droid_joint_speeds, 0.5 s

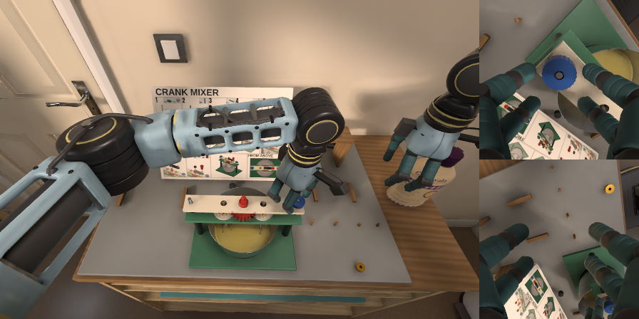R joints 94 77 -85 115 94 -98 -122, 418 -335 1121, 0 0 -100, -94 34 0, 53, tips 18 -35 131, 19 34 131, -19 34 131, -19 -34 131. L joints 82 -4 -84 82 82 -94 39, 392 -117 1061, -2 -2 -100, -70 72 0, 41, tips 18 29 131, 19 -28 131, -19 -27 131, -19 27 131. Torso joints 805. Base. Head 0 50. Camera 131 -2 1500, 64 0 -77, 0 -100 0

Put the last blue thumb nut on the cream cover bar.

[0.00, 0.00, 0.00, 0.00, 0.00, 0.00, 0.00, 0.52, 0.000, 0.000, 0.000, 0.000, 0.000, 0.000, 0.000, 0.000, 0.000, 0.000, 0.000, 0.000, 0.06, 0.05, 0.07, 0.07, 0.05, -0.08, 0.01, 0.63, 0.000, 0.000, 0.000, 0.000, 0.000, 0.000, 0.000, -0.003, 0.001, 0.000, 0.002, 0.000, 0.000, 0.000, 0.000, 0.000, 0.00, 0.00]
